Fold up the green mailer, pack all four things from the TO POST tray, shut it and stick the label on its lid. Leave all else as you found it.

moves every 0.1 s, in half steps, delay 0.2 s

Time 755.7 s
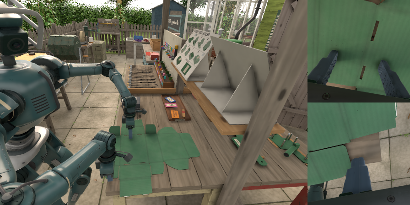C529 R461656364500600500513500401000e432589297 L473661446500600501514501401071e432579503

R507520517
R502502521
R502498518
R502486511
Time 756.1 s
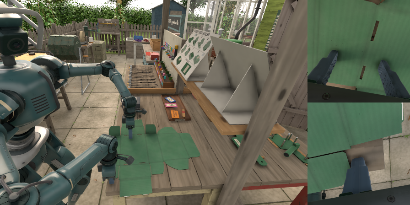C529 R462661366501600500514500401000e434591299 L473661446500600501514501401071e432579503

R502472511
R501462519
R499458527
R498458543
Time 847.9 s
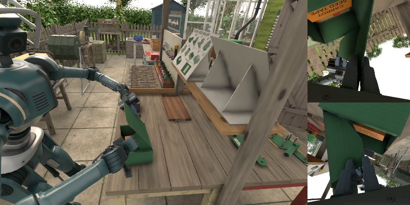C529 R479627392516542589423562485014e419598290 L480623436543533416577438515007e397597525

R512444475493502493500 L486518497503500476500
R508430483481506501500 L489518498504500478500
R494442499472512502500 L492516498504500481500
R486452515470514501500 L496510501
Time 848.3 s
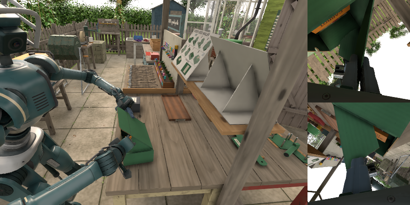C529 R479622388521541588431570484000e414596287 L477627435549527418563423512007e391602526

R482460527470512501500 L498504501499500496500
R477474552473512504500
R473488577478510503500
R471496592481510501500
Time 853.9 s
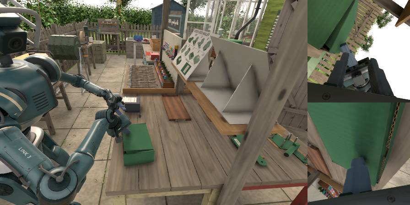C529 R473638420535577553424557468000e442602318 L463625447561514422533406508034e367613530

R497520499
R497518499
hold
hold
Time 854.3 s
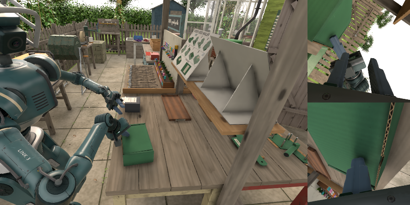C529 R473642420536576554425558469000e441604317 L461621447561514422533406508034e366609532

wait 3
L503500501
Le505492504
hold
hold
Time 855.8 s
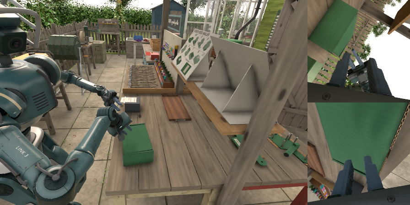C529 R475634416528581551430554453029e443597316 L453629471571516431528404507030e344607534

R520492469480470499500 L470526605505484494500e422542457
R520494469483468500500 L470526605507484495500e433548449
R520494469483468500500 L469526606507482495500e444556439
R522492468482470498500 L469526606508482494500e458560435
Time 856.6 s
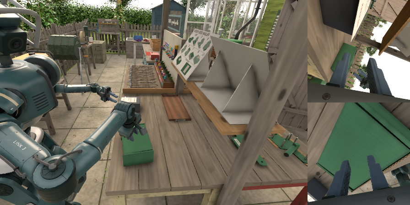C529 R483630404510592537458538417030e446588316 L440638511585516450519402502030e322624515

R520494469480470499500 L494508523502496499500
R522492468480470499500
R519494468483470500500
R519492468483468500500
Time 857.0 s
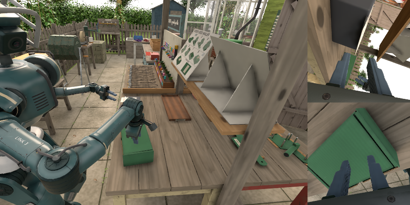C529 R487629397504597525479526406030e448585319 L436641522588515455517401501030e323630509

R520492469482470498500
R520494469480470499500
R520494469480470499500
R520492469482470498500
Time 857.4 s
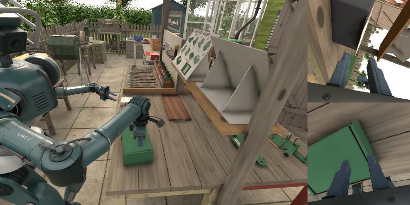C529 R491627391500599513501513401030e449582321 L437641522588515455517402501030e323630509

R518492470482472498500
R512496482487482499500
R505500494496492501500
hold
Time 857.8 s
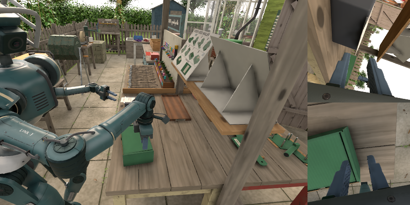C529 R495626385500600500522500402030e451579325 L437641522588515455517402501030e323630509

hold
L531508496500502500494
L559514491
R500500500 L562510494500502500500
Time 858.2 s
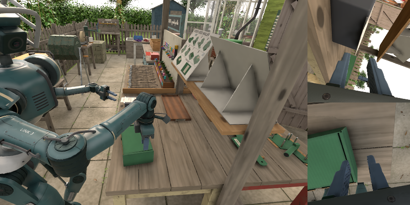C529 R496626384500600500524500403030e451578325 L437641522588515455517402501029e323630509

L542504498
L522500500
hold
hold
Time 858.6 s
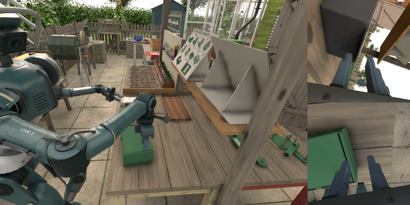C529 R496626384500600500524500403030e451578325 L448643521587515453517401501024e333632512

L498502501500500500485
L498500501
hold
hold
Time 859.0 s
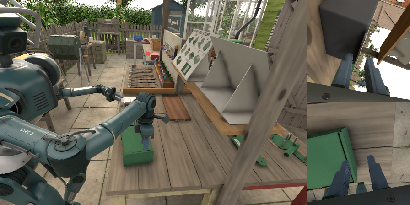C529 R496626384500600500524500403030e451578325 L448643521587515453517402501017e333632512

L500500500500500500492
hold
L500500500
L500502500
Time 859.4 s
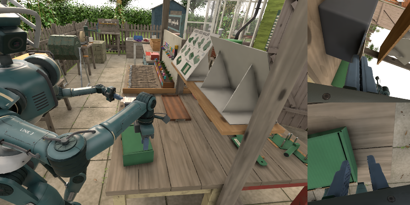C529 R496626384500600500524500403030e451578325 L449642521587514453517401501000e333632512

L500498500
L494482499
L487460499
L480438499
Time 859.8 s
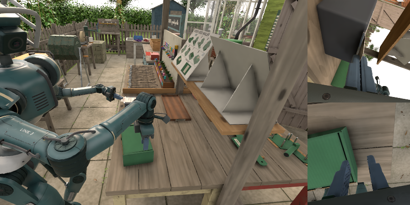C529 R496626384499600500524500403030e451578325 L448641521587515453517401501000e333631513

R500500500 L477428499
L484450499
hold
hold
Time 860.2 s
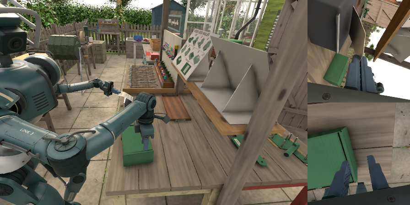C529 R496626384500600500524500403030e451578325 L444629521587515454517402501000e328627515

hold
hold
Le493486512
Le490472521
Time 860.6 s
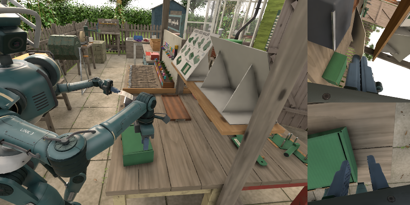C529 R496626384500600500524500403030e451578325 L444628520587515454517402501000e327626516

L502500492e489474520
L511500459500498500500e491494501
L520500423500496500500
L523500402500494500500
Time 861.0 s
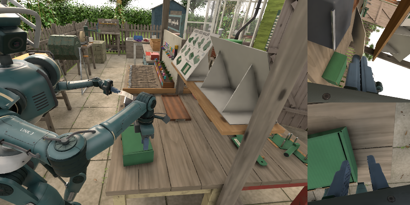C529 R496626384500600500524500403030e451578325 L445628519587515454517402501000e326622519

L523500399500494500500
L524500401500494500500
L524500404e528456548
L517500430499498498500e532448551
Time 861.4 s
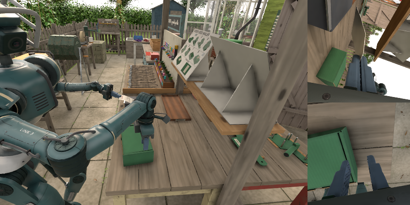C529 R496626384500600500524500403030e451578325 L450628499589515457517402501000e325622519

L509500457500498500500e531452542
L507500471e532452539
L507498468497500499500e542442544
L508498466e556428546
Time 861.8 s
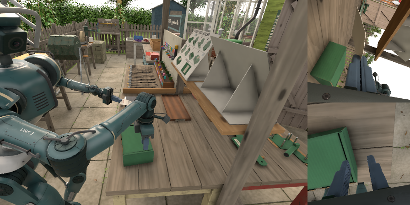C529 R496626384500600500524500403030e451578325 L453628486590515460517401502000e331613528

L506500477500498500500e552432537
L505502482e538462520
L507504468501498502500
L513504440499496503500
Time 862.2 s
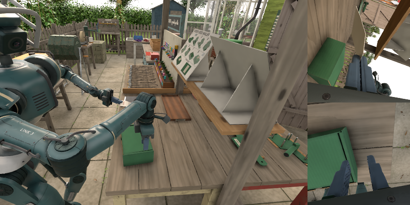C529 R496626384500600500524500403030e451578325 L455628481591514460516401502000e341599537

L519502419500496500500
L523504407501496502500e584538484
L523504402501496502500e600530480
L521502400501496502500e614518475
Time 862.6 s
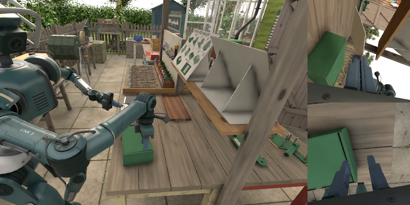C529 R496626384500600500524500403030e451578325 L458629467592514463516401503000e351602537

R498504508 L521504400500496500500e620516464
R497508541 L524502401500494500500e624512451
R495514574 L524502401e621510439
R493518592 L523502402499496503500e616504428
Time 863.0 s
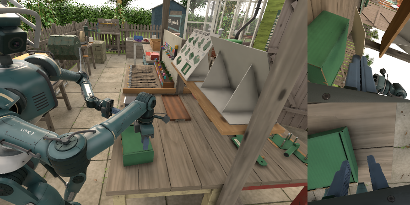C529 R496626386500600500523500403030e451578326 L464629446593514466516401503000e374608531

R493520592 L523502402499494503500e613496418
R494518591 L521502400500494500500e609484408
R493520589502500499500 L520506409500496500500e596476407
R494524579 L513522445e561478437
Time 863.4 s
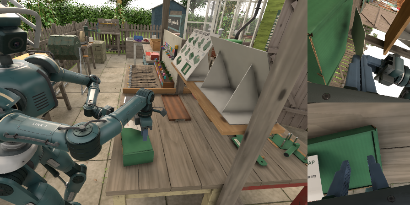C529 R494630404499600499524500403030e455580339 L469629426594515470517402504000e399609517

R495530559 L506538481e527488469
R497540534 L502546499e513494484
R499548513 L500544500e511494485
R502546499 L500528500e508496490
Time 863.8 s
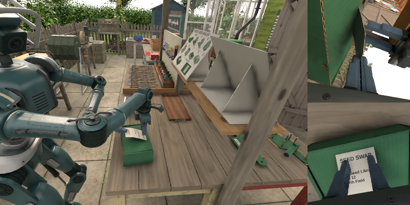C529 R493636419499600500524500403030e456582354 L472635416595515471516401504000e413605503

R501536497
R499520498
R499520498
hold
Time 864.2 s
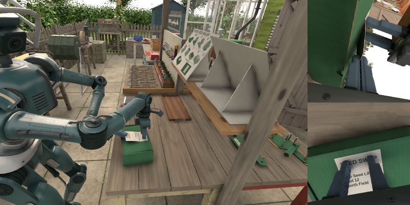C529 R493642420501600500523500403030e455586355 L472639416595515471516401504000e415604501

hold
L498498501498500501512
L493496505498498501540
L465488517498498501540
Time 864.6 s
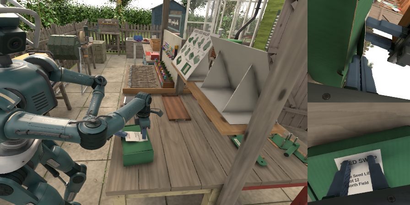C529 R493642420501600501523500403030e455586355 L472639416595515471517401503000e415604501

R499518498 L435480532500500500540
R498502497 L427474550
R491488497 L454466570
R478486493 L468462580
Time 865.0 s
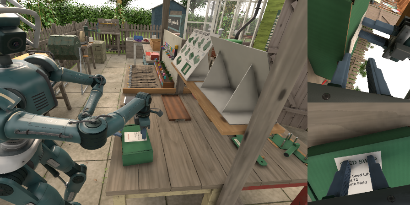C529 R493642420501600500523500403030e455586355 L463636420595515472517401504032e413603505

R470494492 L470462576
R477514494 L481476550
R492524498 L495490518
R496506498
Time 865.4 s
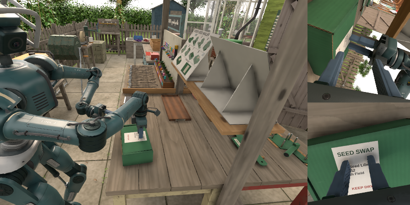C529 R488641419500600500524500403030e455585352 L456629436595515472517402504050e402596521

R491486497
R478486493
R468496493
R475516495
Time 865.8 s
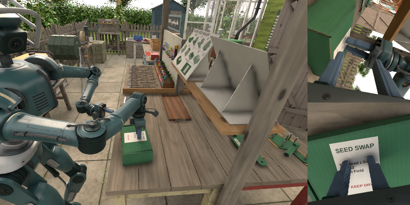C529 R486641418500600500524500403030e455586350 L456629437595515472517402504050e400595523

R491524497
R494504499
R491486497
R479484495
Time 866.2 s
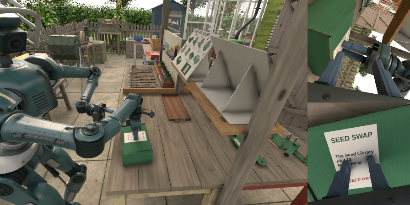C529 R482642417500600500524500403030e455587347 L456629437595515472517401504050e400595523

R469496494
R477516494
R489524498
R494502499
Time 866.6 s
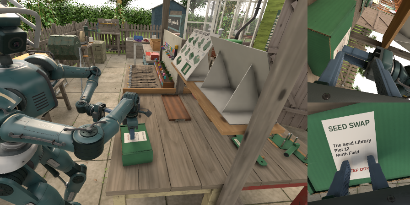C529 R477642416500600500524500403030e455587345 L456629437595515472517402504050e400595523

R489484498
R478484496
R468498493
R477516494
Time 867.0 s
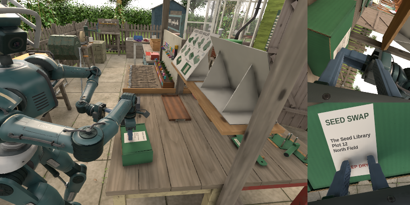C529 R475641415500600500524500403030e455586344 L456629437595515472517402504050e400595523

R492526498
R500520500
hold
hold
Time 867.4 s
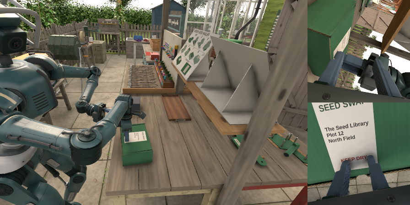C529 R471643415500600500524500403030e454587342 L456628437595515472517401504050e400595523

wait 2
R501486497
R500460490498500501530
R505440468
R505442443
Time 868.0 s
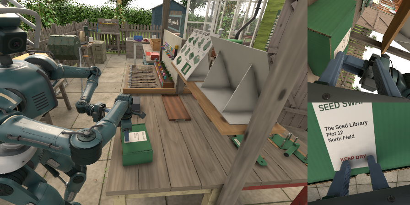C529 R471641414500600500524500403030e454587342 L456629437595515472517402504050e400595523

R509446421
R509450411
R510450408
R509452414
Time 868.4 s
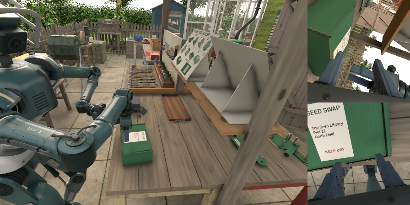C529 R473629401500600500524500403060e453581332 L456629437595515472517402504050e400595523

R504472446
R501490480
hold
hold
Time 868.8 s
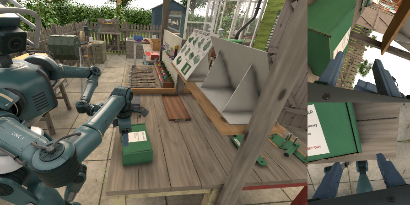C529 R474621387500600500524500403060e448577318 L456629437595515472517401504050e400595523

hold
hold
hold
hold
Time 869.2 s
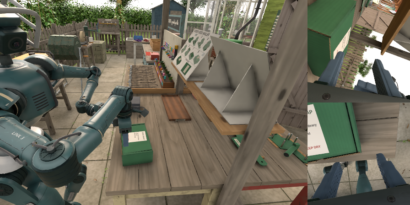C529 R474621387500600500524500403060e448577318 L456629437595515472517402504050e400595523

hold
hold
hold
hold
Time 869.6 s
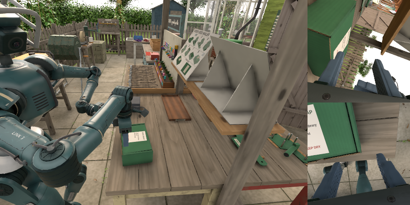C529 R474621387500600500524500403060e448577318 L456629437595515472517402504050e400595523

done
